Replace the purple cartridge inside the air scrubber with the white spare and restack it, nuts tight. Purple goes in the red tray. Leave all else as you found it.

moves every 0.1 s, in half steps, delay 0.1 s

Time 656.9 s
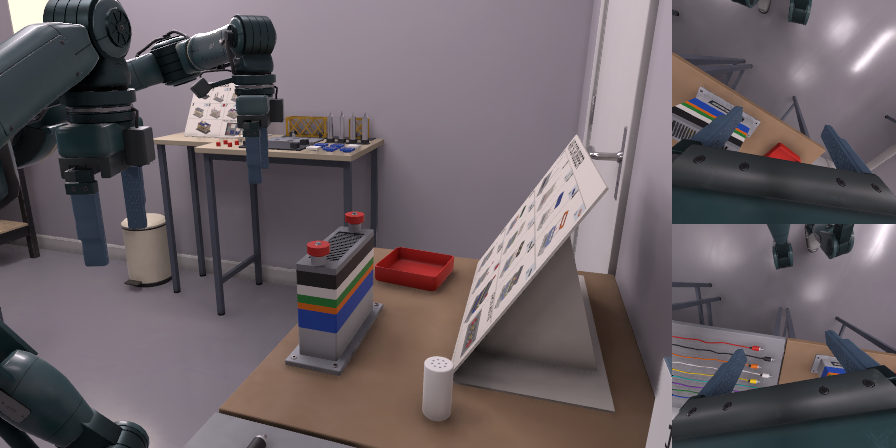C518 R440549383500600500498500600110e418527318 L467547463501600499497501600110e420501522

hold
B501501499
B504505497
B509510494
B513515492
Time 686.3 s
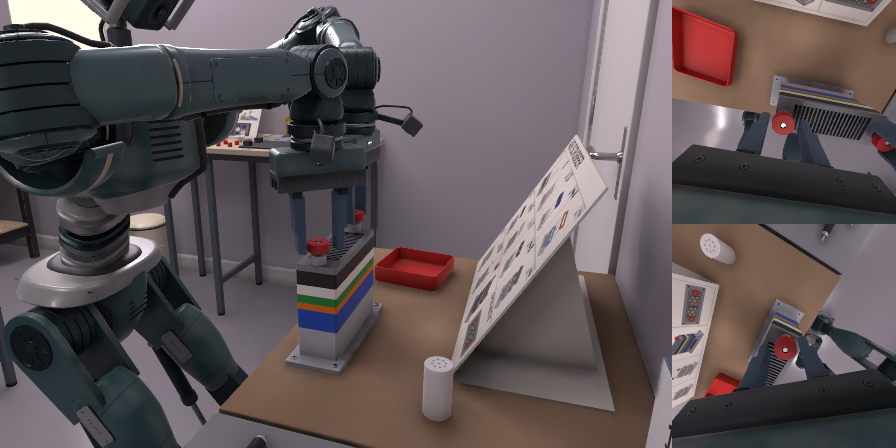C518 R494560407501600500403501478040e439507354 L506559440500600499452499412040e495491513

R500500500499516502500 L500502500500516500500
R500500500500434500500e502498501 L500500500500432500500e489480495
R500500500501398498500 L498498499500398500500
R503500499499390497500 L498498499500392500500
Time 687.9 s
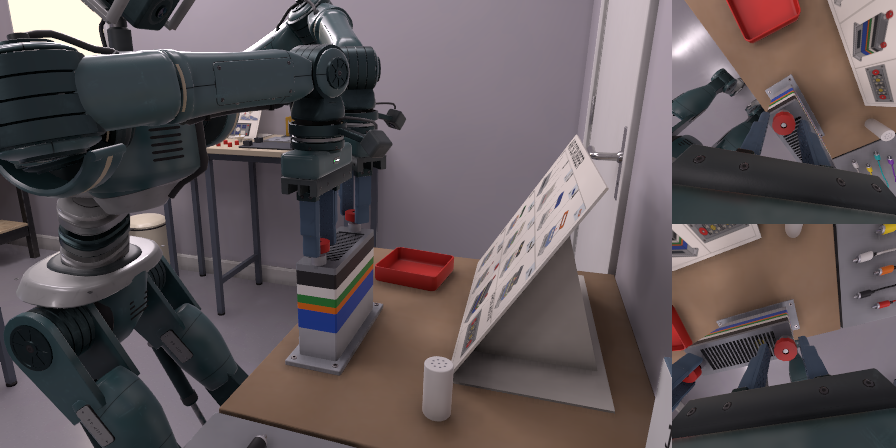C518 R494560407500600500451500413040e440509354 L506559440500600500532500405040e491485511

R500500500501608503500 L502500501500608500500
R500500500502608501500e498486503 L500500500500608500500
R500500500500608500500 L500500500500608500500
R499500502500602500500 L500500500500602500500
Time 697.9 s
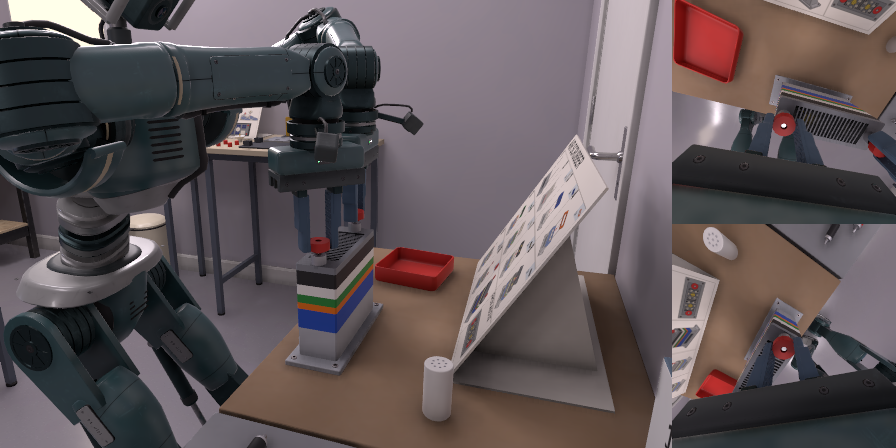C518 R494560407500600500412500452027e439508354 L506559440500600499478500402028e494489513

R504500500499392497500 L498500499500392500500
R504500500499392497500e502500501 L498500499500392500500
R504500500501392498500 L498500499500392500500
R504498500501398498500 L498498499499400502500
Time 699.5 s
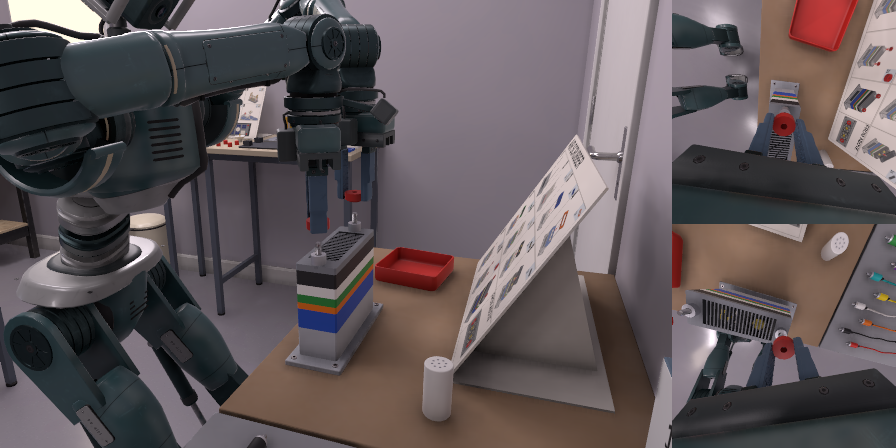C518 R493552405501600500510500400027e438507354 L506551442501600499589499455028e487477512

R479524448499550502500 L510526563500496500500
R479536448499552502500 L512544567500496500500
R481548455500552500500e457520482 L509560556502496501500
R485558464500554500500e464518486 L506572542502496501500
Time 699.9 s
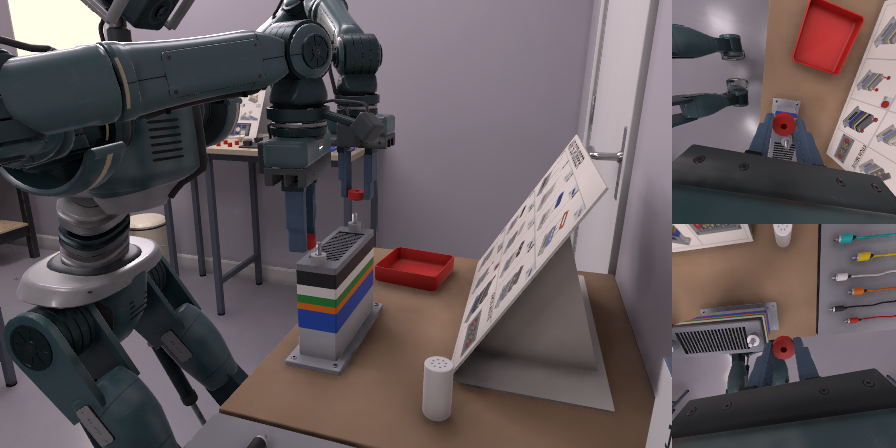C518 R489556394500600500472500404027e428511349 L508556455500600500591499458028e489476523

R488570474500554500500e477518492 L504582527500496500500
R492578483499554502500e485524493 L500586514500494500500
R496584491499554502500e498526496 L498586506
R499588497500554500500e499524497 L500584500500496500500
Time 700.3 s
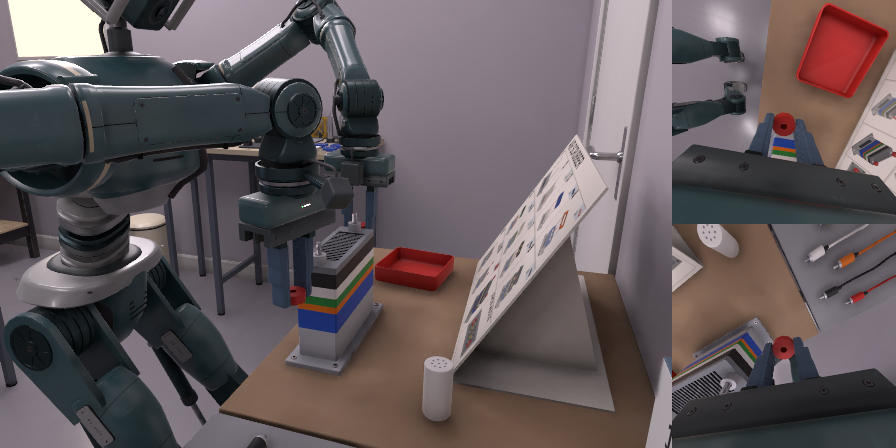C518 R486573387499600500431499427027e423517346 L509576462500600500593500462028e494484523

R500588500498554499500 L500580500e513536473
R500582500498550499500 L500574500500498500500
R500568500501542498500 L500556500498496499500
R500554500501532498500 L500542500
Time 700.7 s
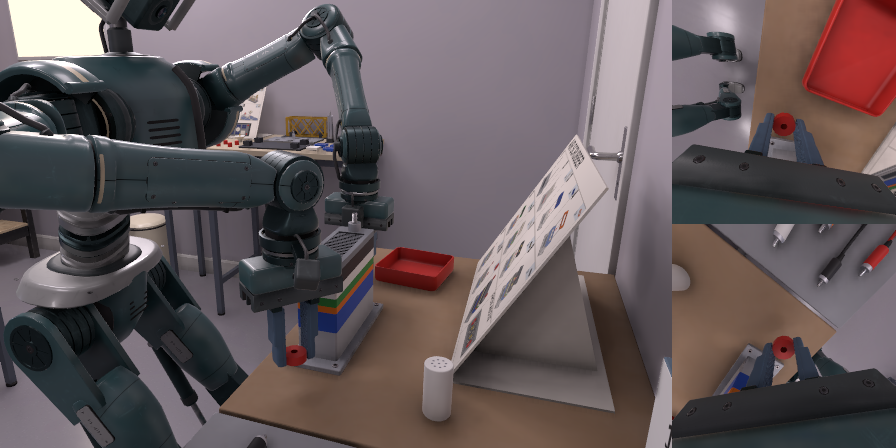C518 R486590387500600499410499456027e424521346 L509592462500600500593501464028e496490519

R500536500500518500500 L500528500
R500524500500506500500 L500520500
R500512500
R500504500500500500500 L500504500
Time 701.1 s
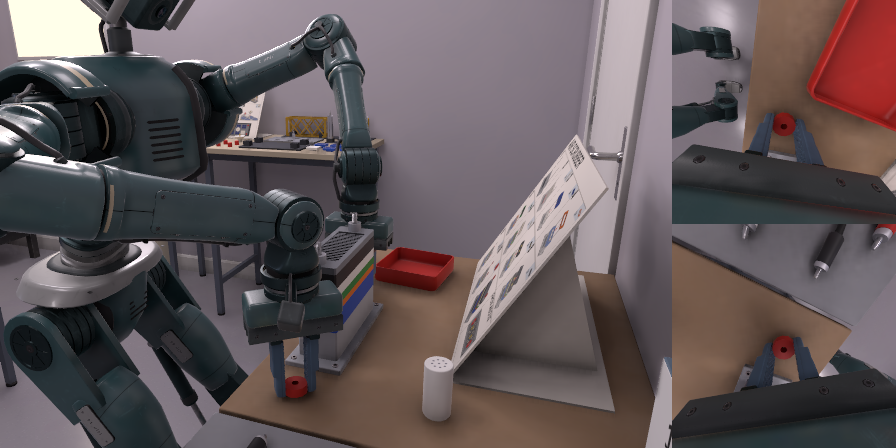C518 R486600387500600500404500471027e425524347 L509599462500600500594500465028e498494516

hold
hold
R500500500 L500500500
hold
hold
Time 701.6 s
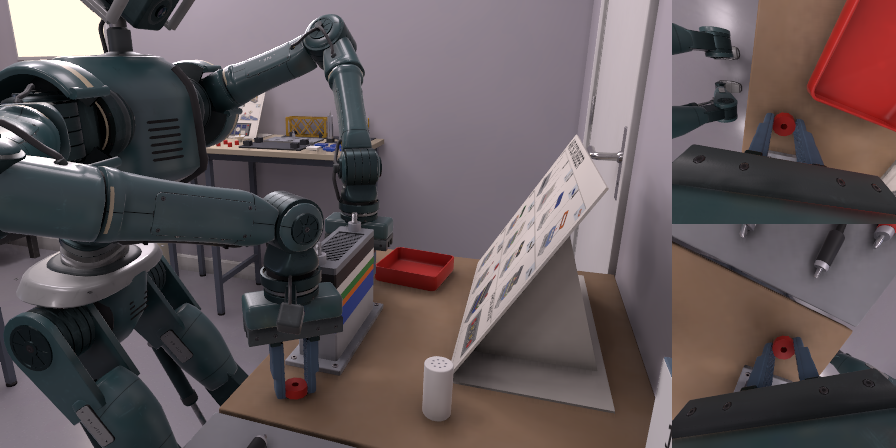C518 R486600387500600500404500471027e426524347 L509599462500600500594500465028e498494517

hold
R500500500500500500517 L500500500500500500516
hold
hold
hold
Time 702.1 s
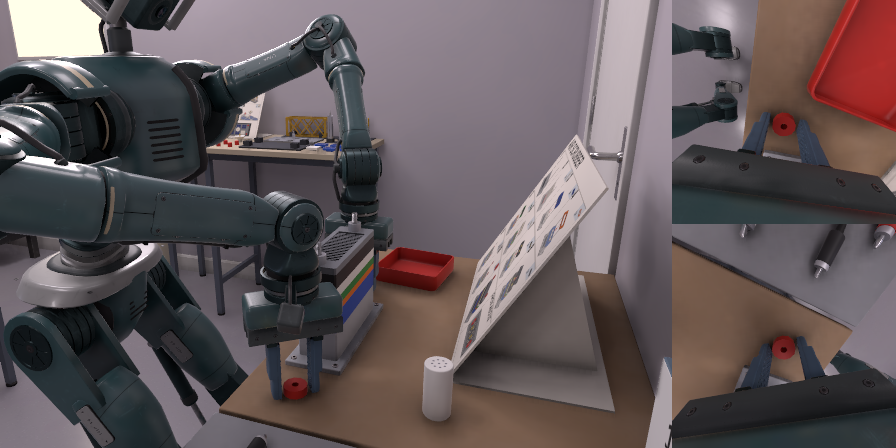C518 R486600387500600500404500471044e425524347 L509599462500600500594500465044e497494517

L500496500500500500536
R500498500 L500484500
R500494500 L500462500
R500488500 L500436500
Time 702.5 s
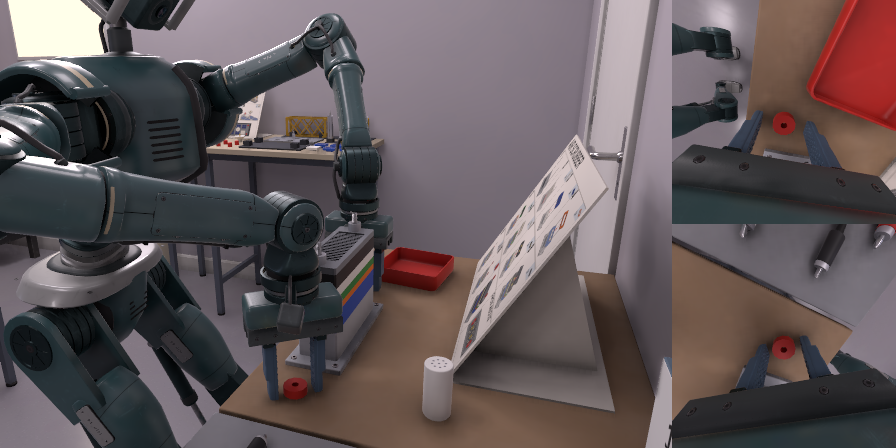C518 R486600387500600500404500471044e425524347 L509597462500600500594500465062e497493517

R500482500500502500503 L500414500
R498478499500506500500 L500402500
R498474496500512500500 L499398497
R499470494500516500500 L498398489
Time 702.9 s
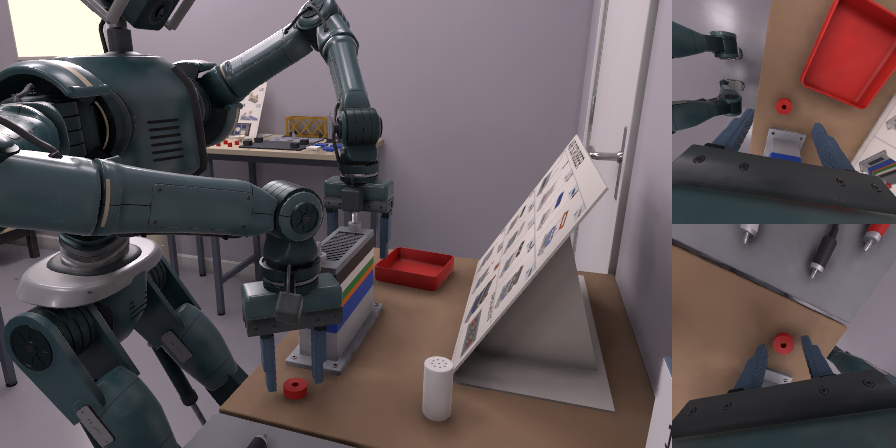C518 R486596387500600500404500473047e424523346 L509579462500600499594500465080e493483523

R497468493500520500500 L496402473
R496466491500522500500 L488414452
R496464488500522500500 L482432432
R495466490500520500500 L480454413
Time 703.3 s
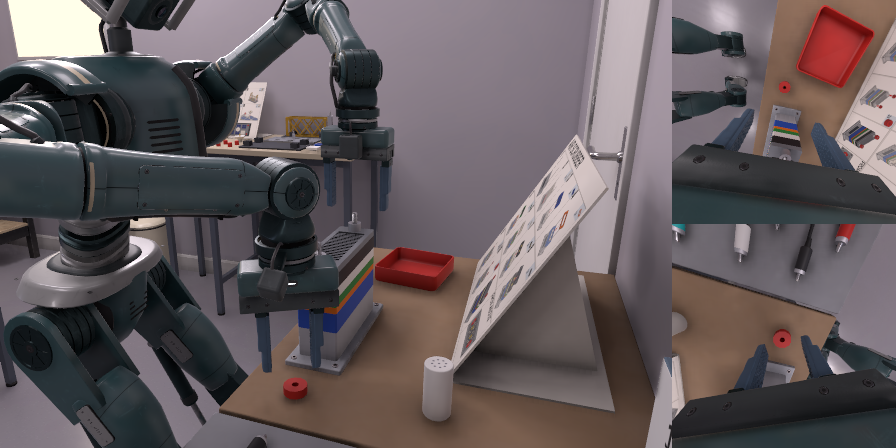C518 R486589385500600500401500487047e422521346 L507558456500600499594500465080e488476523

R496470491500518500500 L476470404
R496474491499516502500 L475482401
R497478493499514502500 L477492407
R499482494500512500500 L480506423
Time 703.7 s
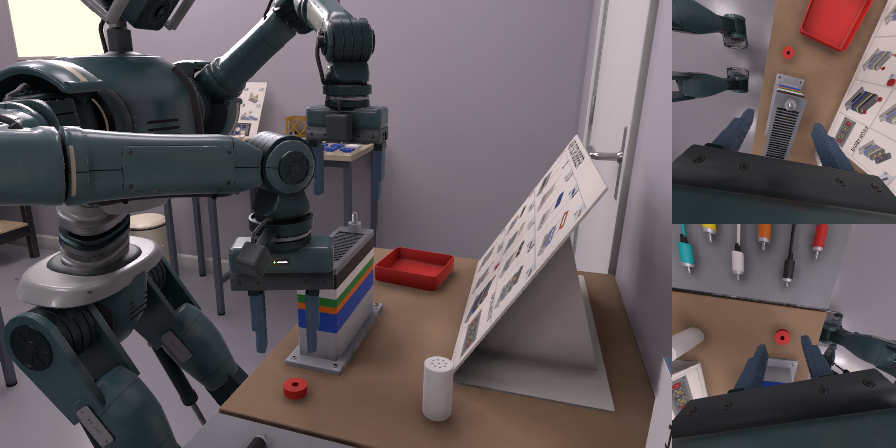C518 R485582383500600500400500502047e419520345 L503550435499600500594500465080e484477506

R499486494500508500500 L487520446
R498490496500506500500 L494528472
R498494499 L499528490
L498522499
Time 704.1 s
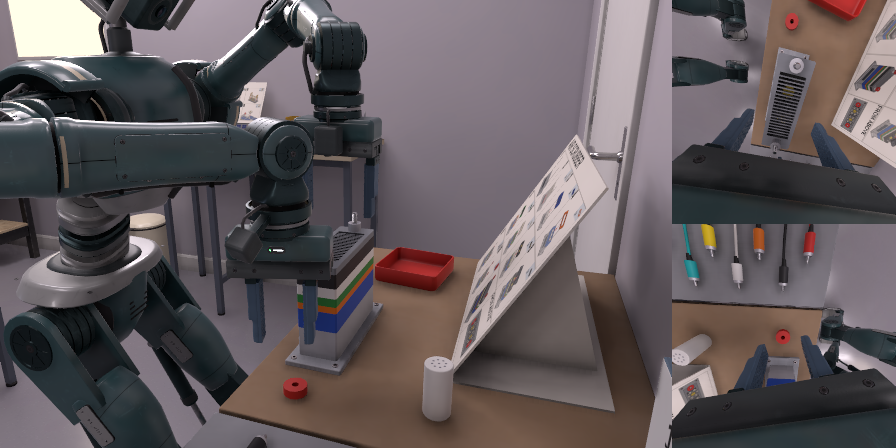C518 R484578382500600500400500509047e418519345 L500553423499600500594501465080e482483494

L500514500
L502508501
L502504501
L500502500
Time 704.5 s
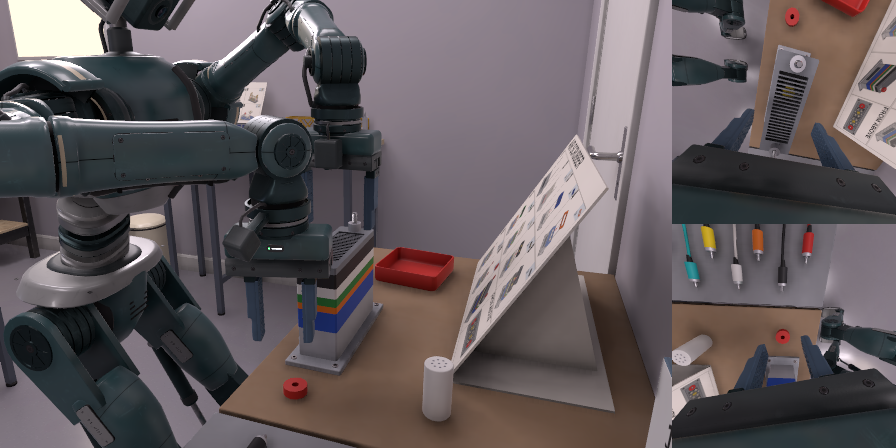C518 R484578382500600500400500509047e418519345 L499557422500600500594500465080e482485494

L500502500
L500502500
hold
hold
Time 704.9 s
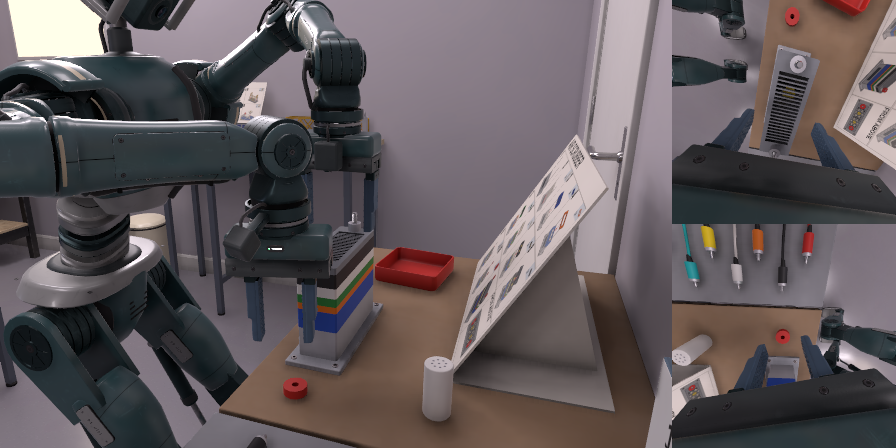C518 R484578382500600500400500509047e418519345 L499557423500600500594500465080e482485494

L500510500
L500524500
L498544499
L498562499
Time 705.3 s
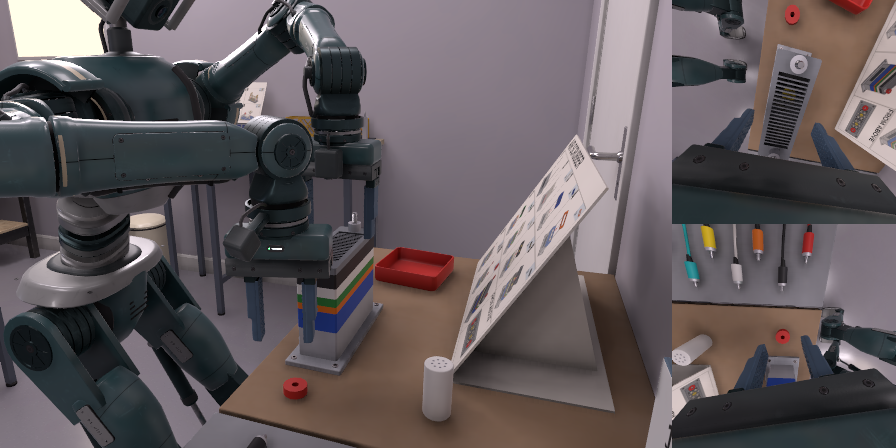C518 R484578382500600500400500509047e418519345 L500561422500600499594500465080e483486493

L498574499e519540493
L500576500500502500500e522548495
L500564500e520544499
L500548500e517538499
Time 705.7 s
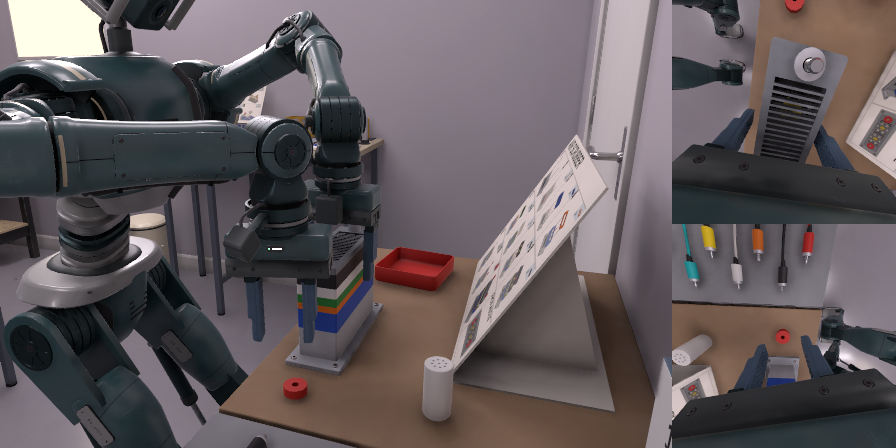C518 R484578382500600500400500509047e418519345 L499577422499600500593501464080e487494492

L500532500e512528500
L500522500e504514498
L500512500
hold
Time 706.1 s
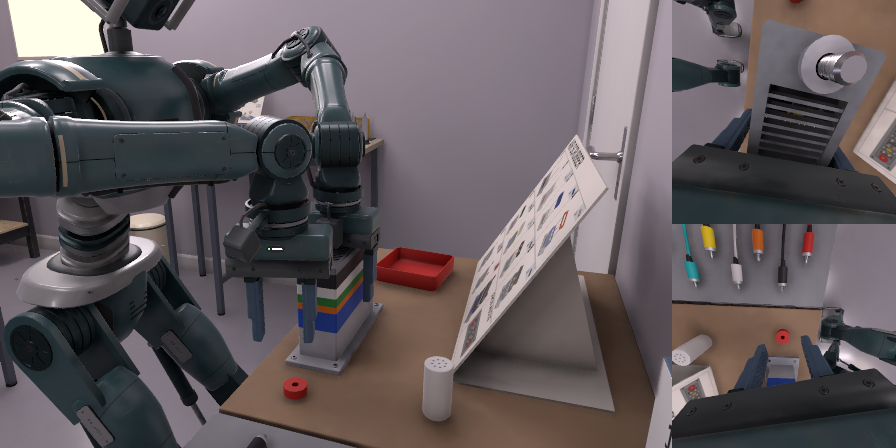C518 R484578382500600500400500509047e418519345 L499584422500600500593500464080e489500491

hold
L500500500500500500462
hold
hold
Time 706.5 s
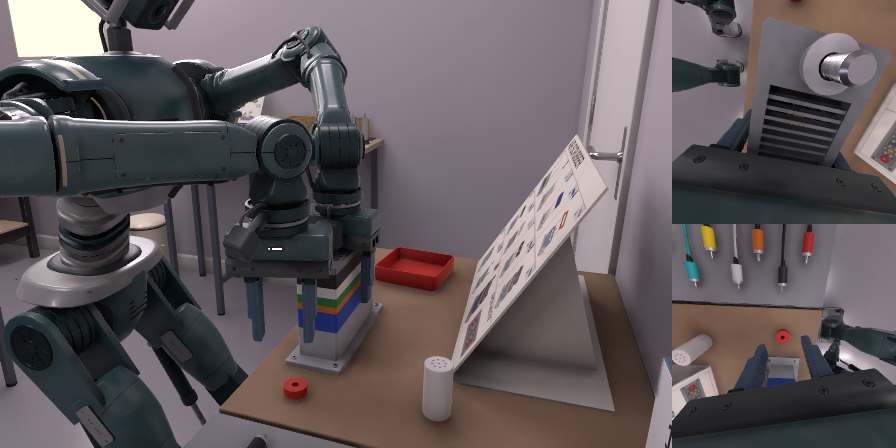C518 R484578382500600500400500509047e418519345 L499584422500600500593500464070e489501491

hold
hold
hold
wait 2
L500492500
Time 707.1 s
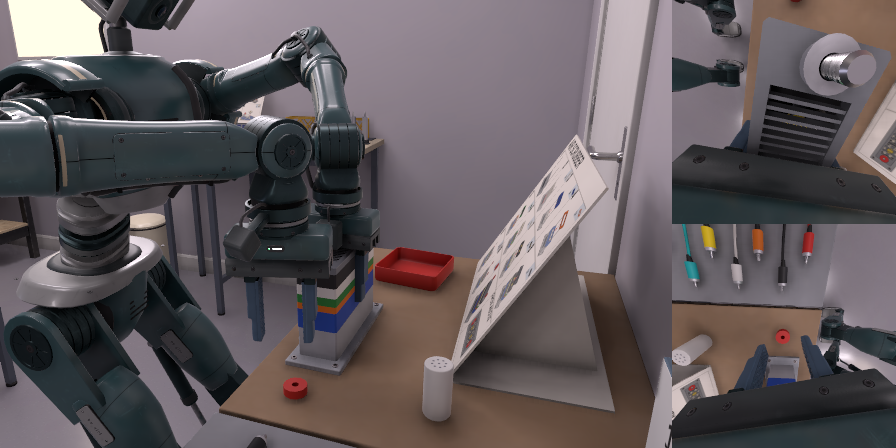C518 R484578382500600500400500509047e418519345 L499584422500600500593500464056e489500491

L500482500
L500464500
L500448500
L500432500
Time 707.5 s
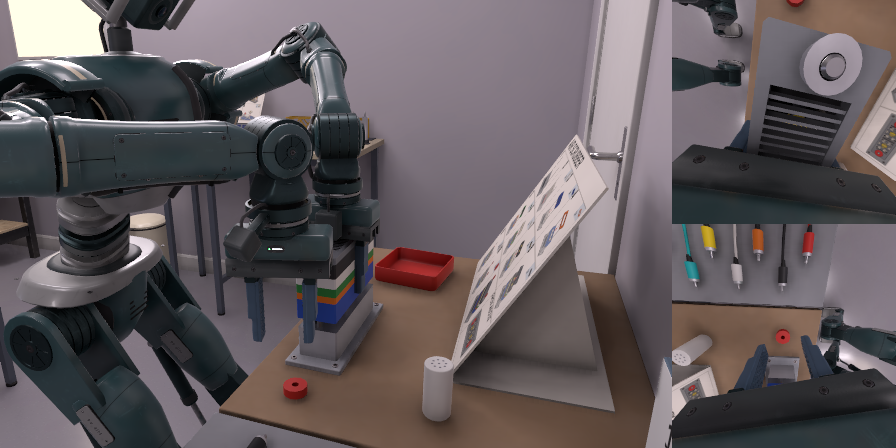C518 R484578382500600500400500509047e418519345 L499579422499600500593500464056e489499492

L500426500
L500424500
L500426500
L501426498
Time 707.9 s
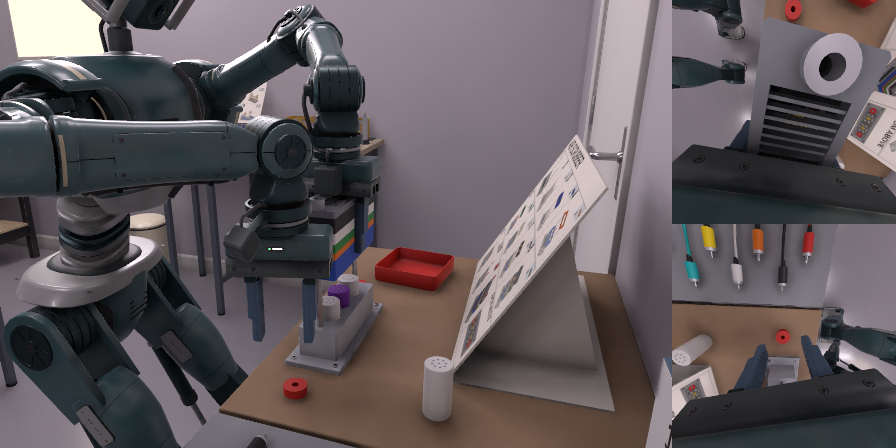C518 R484578382500600500400500509047e418519345 L499563422500600500593500464056e487491494

R500498500 L500426500
R500486500 L502432508
R502470501 L503442518
R503450507 L504460538
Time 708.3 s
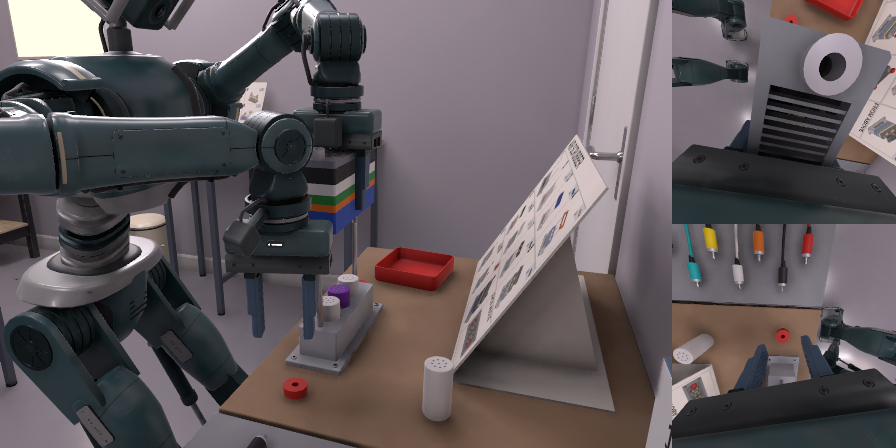C518 R484576382500600500400500509047e418518345 L500548424500600500593500464056e485485496

R506432513 L506480558
R512422529e523466508 L507490574
R519424548 L509494582
R526442567 L510496585
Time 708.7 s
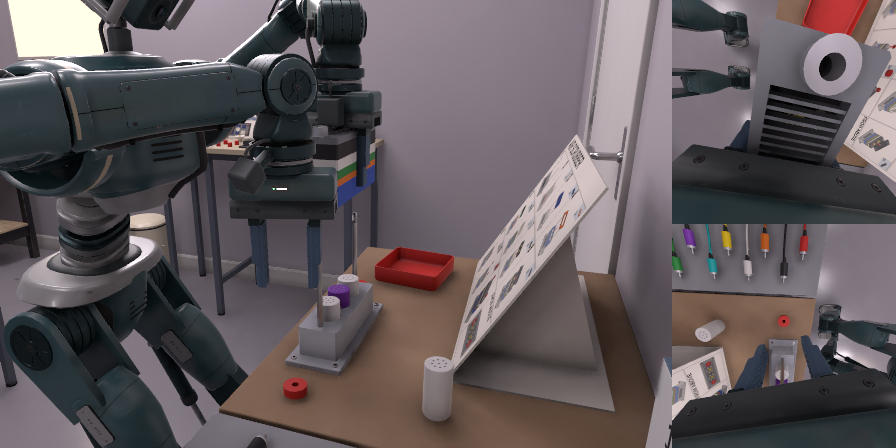C518 R486561387500600500400500509047e421514346 L501544437500600499593500464056e487479508

R532460580 L508498584
R535476586 L508498584
R536484589 L508496584
R537488588 L508496584
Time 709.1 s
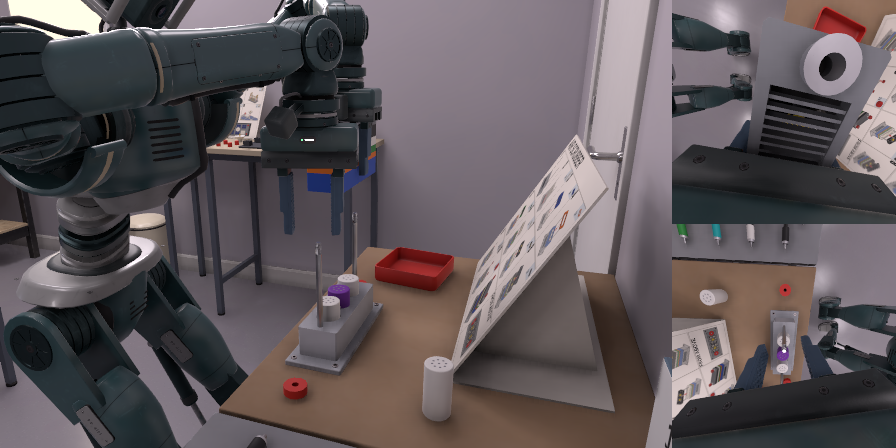C518 R493553405500600499400500509047e436507353 L503544456500600499593500464056e488475527

R534492584e566476549 L508498584
R528506568 L510498585
R519520548 L508496584
R511528528 L507496583
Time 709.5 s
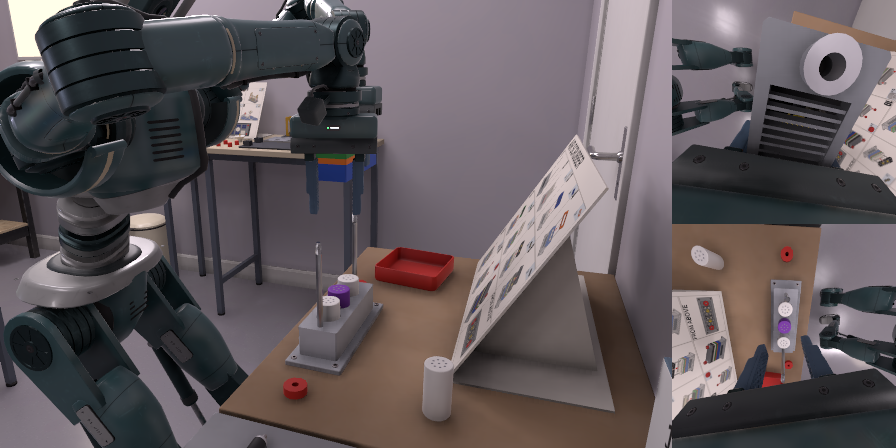C518 R500553423500600499400500509047e452503364 L505545477500600499593500464056e486475549

R505528510 L508496584
R501522503 L508496584
R498514499 L508496581
R498508499 L507498574e475514562
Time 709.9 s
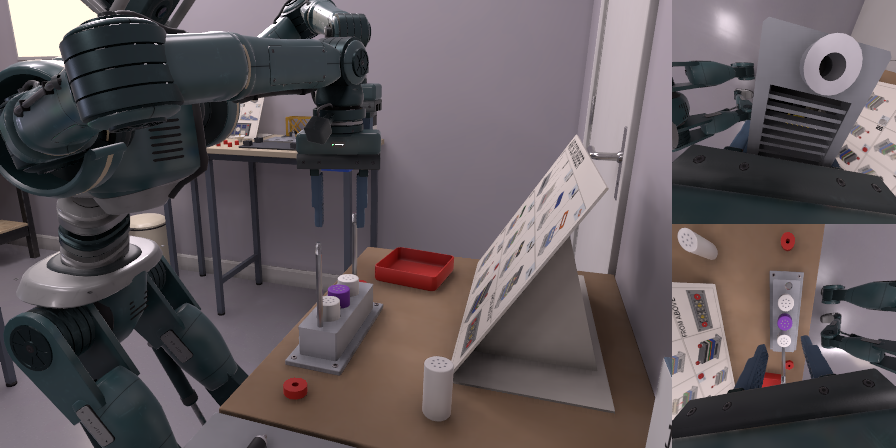C518 R501558424500600500400500509047e453505365 L506544494500600499593500464056e483478563

R500506500 L507498564e475514553
L504496545e482512539
R500502500 L502496530e489508524
L500496514e494504510
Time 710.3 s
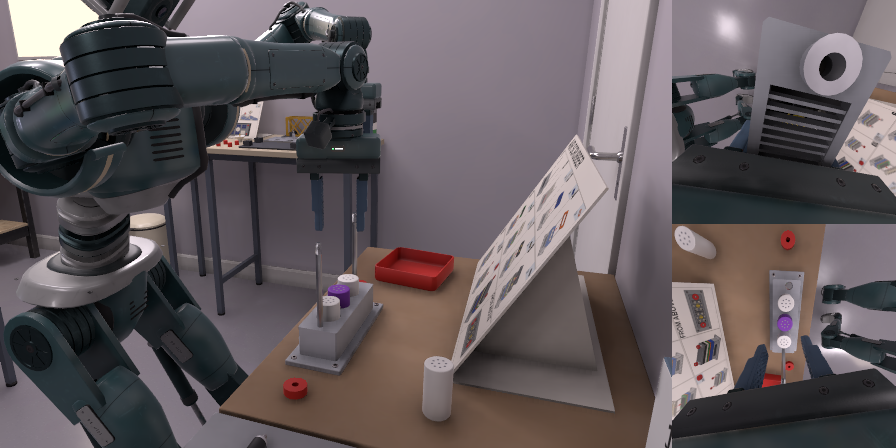C518 R501559424500600500400500509047e453505365 L507544507500600500593500464056e477482576

L501498503e497500501
Le501498498
L501496498499500502500
hold
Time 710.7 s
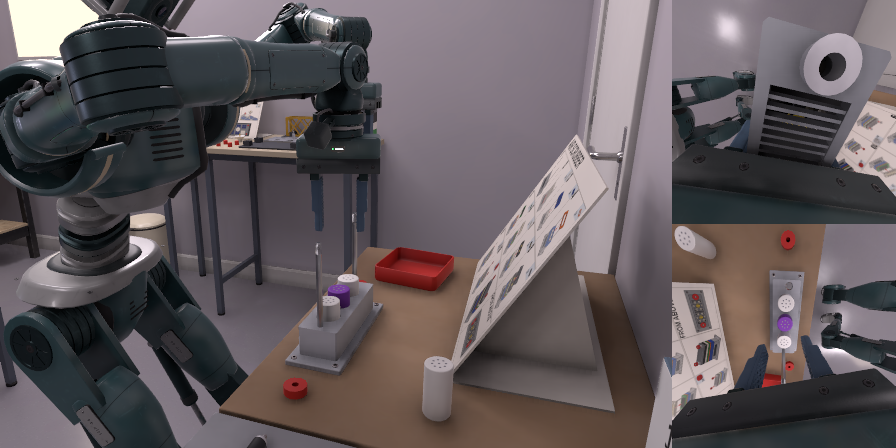C518 R501559424500600500400500509047e453505365 L507545507500600500593500464056e477482576

hold
hold
R498512499502502501500
R498526499503502499500
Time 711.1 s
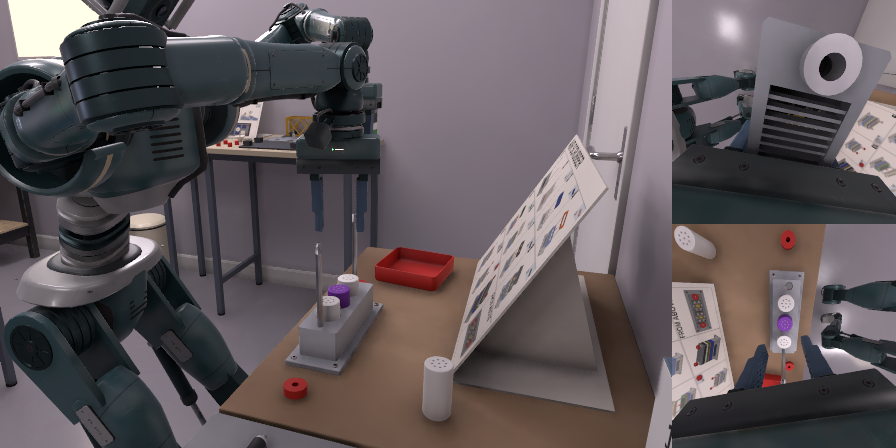C518 R501560424500600500400500509047e454505365 L507545507499600499593501464056e478482576

R500546500504500498500
R500560500506500499500
R498568499
R500568500
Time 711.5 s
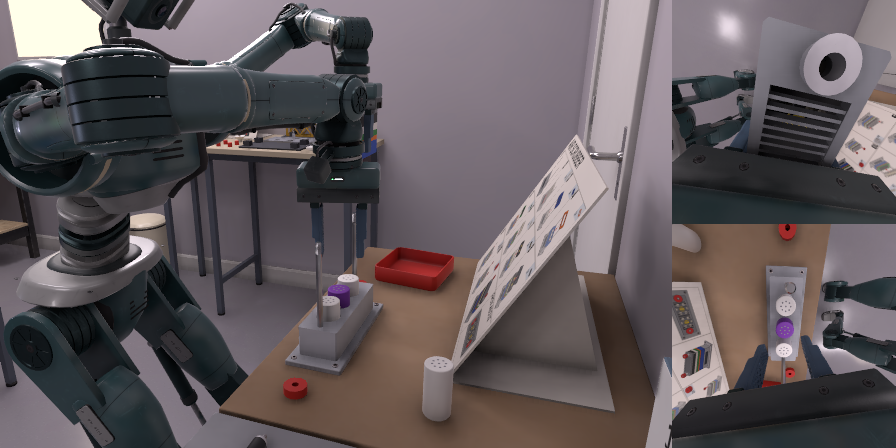C518 R501571424500600503401500510047e453510363 L507545507499600499593501464056e477482576

R500560500
R500550500
R498536499
R498524499
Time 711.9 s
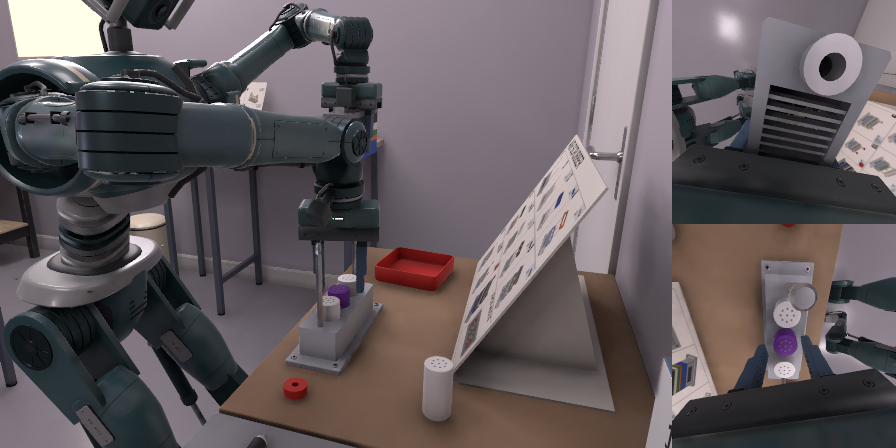C518 R501584424500600503401500510047e454517363 L507545507499600499593501464056e477482576

R500512500
hold
hold
R499500502500502500478
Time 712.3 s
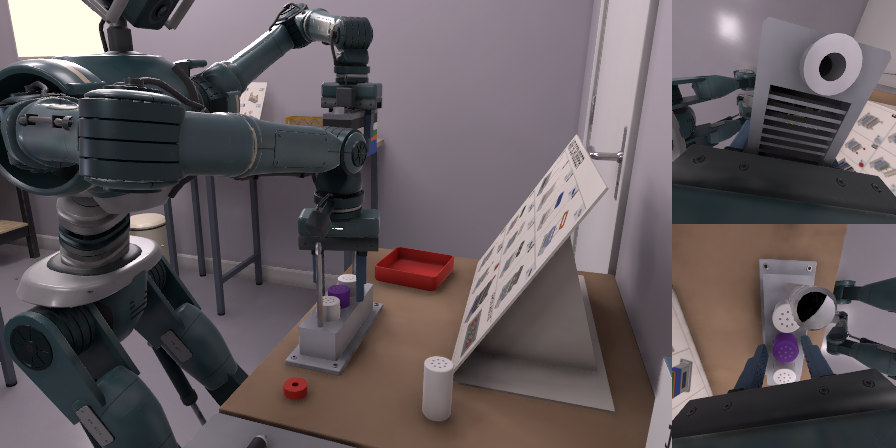C518 R501586424500600503401500510047e454518363 L507545507499600499593501464056e477482576

hold
hold
hold
hold
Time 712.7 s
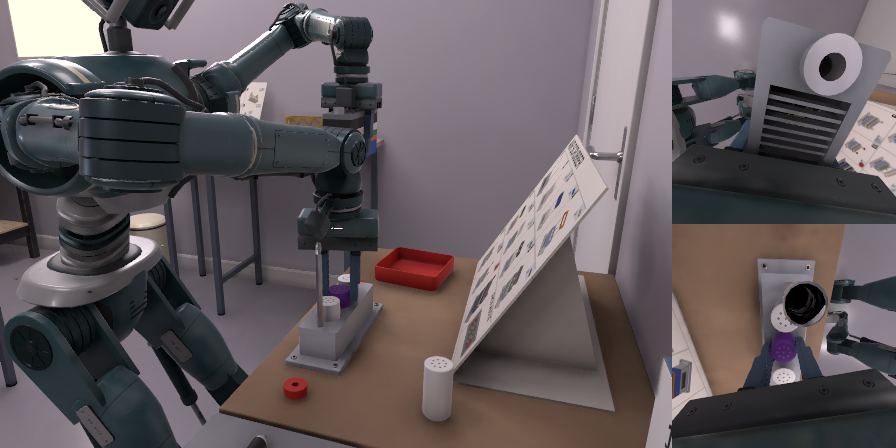C518 R500586424500600503401500511031e455518363 L507545507499600499593501464056e477482576

hold
R501484498
R501466498
R501446498
R500432500e494464501
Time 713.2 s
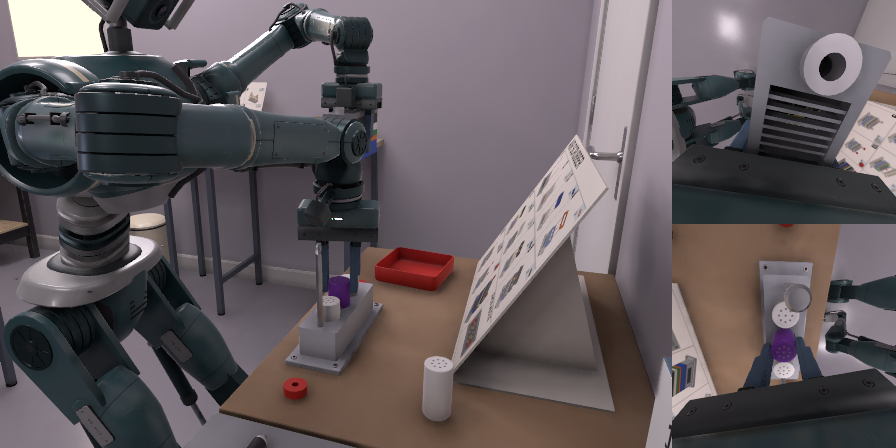C518 R500581424500600503401500511031e454517363 L507545507499600499593501464056e478482576

R502426501e493460500
R504426500500502500500
R519440503500506500500
R538460508500510500500
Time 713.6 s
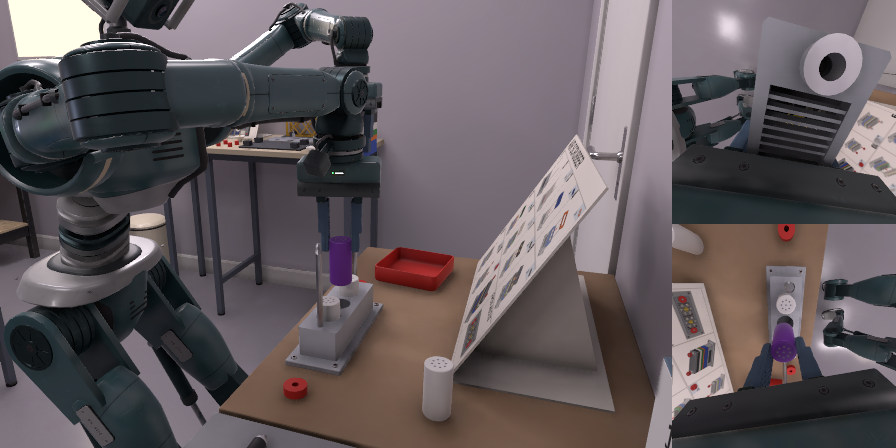C518 R501565424501600503401500512031e453509363 L507544507499600499593501464056e477482576

R562484518500512500500
R577502535500512500500
R575510557500514500500
R565512577499514497500
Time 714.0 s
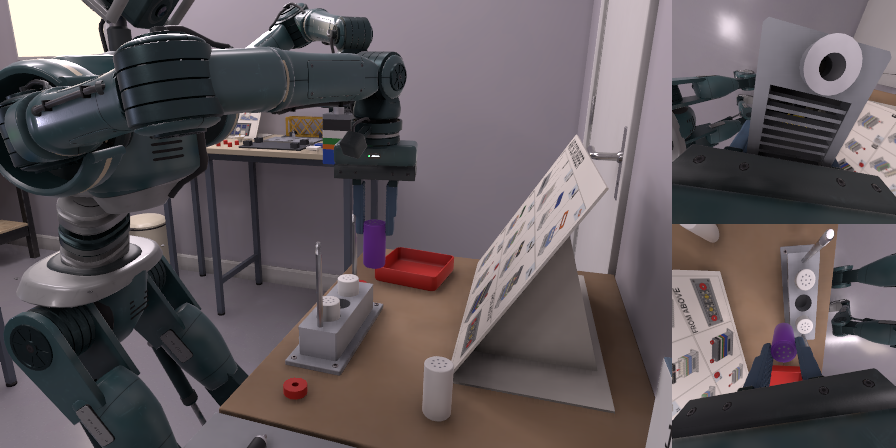C518 R517563433500600503403499523031e465508376 L507545507499600500593501464056e478482576

R552514590499514497500
R543514596501514498500
R539512599501514498500
R539512599501514498500
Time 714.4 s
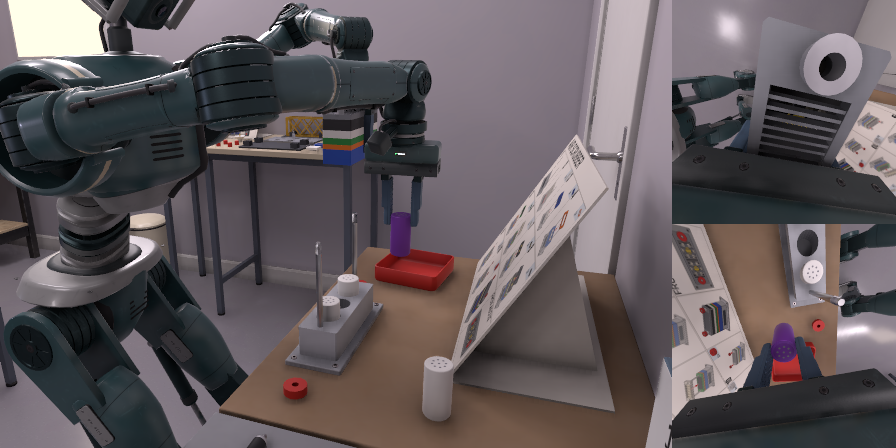C518 R527565454501600503406500533031e475509396 L507545507499600499593501464056e478482576

R539514599500514500500
R537516598500514500500
R532524584499512497500
R526534564499512497500
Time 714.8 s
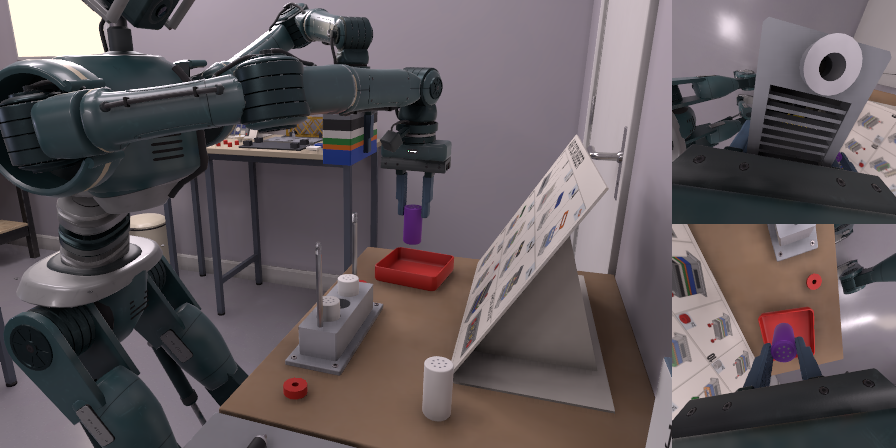C518 R534568472500600503409499542031e480512415 L507545507499600499593501464056e478482576

R517536537501510498500
R507532514501506498500
R501518503
R499506502
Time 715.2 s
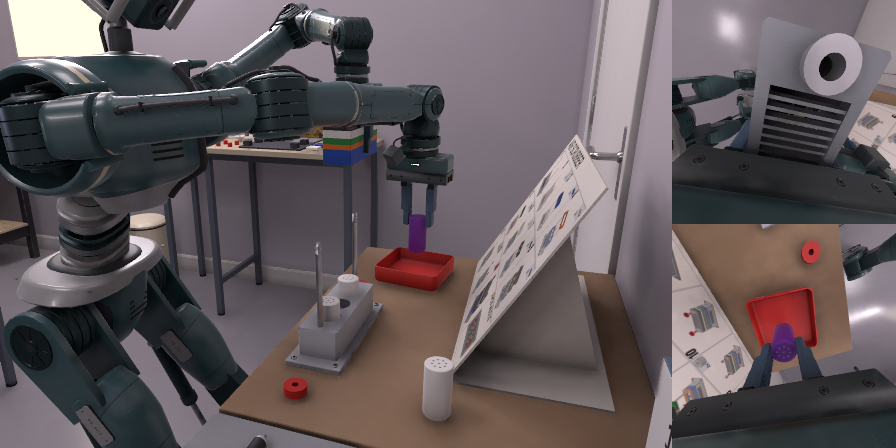C518 R537576479502600503412500547031e480517427 L507545507499600499593501464056e477482576

hold
hold
R498514499
R498528499
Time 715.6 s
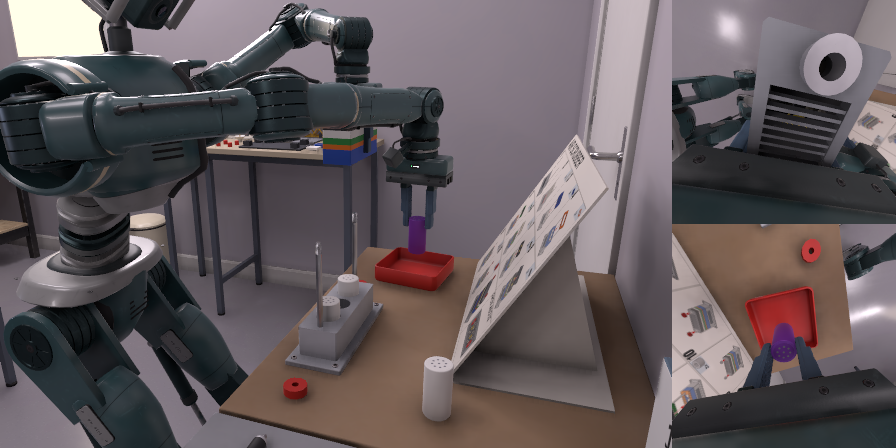C518 R537576480502600503412500547031e480517427 L507545507499600499593501464056e477482576

R499540497
R499544497
R498536499
R498522499
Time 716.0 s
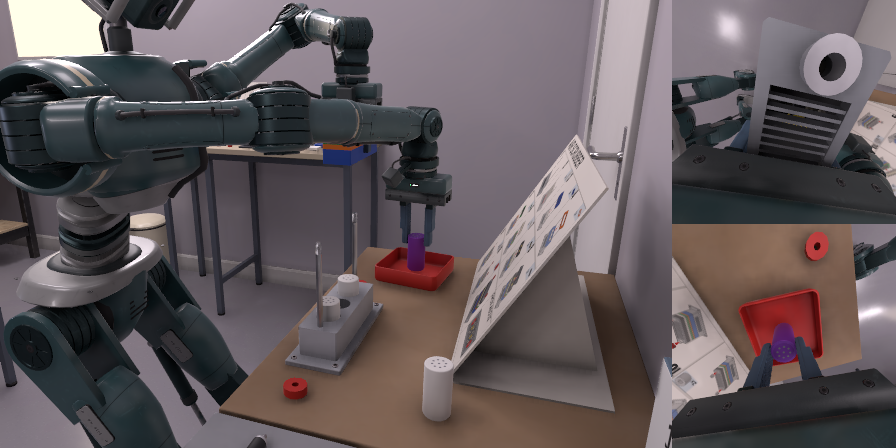C518 R537585479502600503412500547031e480521426 L507545507499600499593501464056e477482576

R498510499
hold
hold
R500502500500500500516
hold
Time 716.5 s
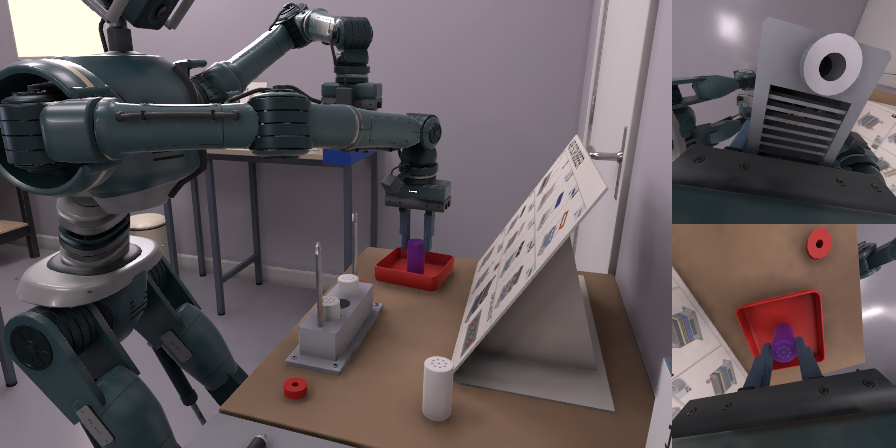C518 R536587479502600503412500547034e480523426 L507545507499600499593501464056e477482576

hold
hold
R500490500
R500476500
